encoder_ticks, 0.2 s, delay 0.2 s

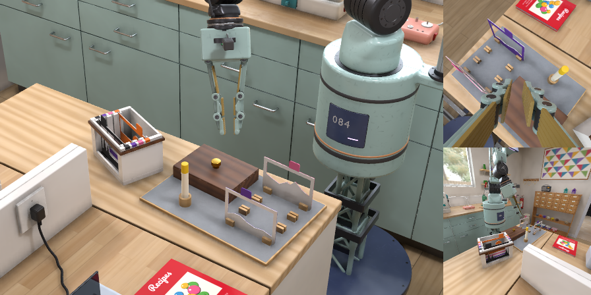R joints 32 25 141 -102 -26 45, 549 -152 209, 34 29 -90, 49 -86 -9, 22. Torso joints 220. Base. Camera 1880 652 1210, -70 -43 -57, -54 84 2
2408,2335,3649,892,1757,2555,22,220,0,0,2048

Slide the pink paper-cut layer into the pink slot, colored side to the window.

2405,2353,3639,804,1680,2443,22,220,0,0,2048
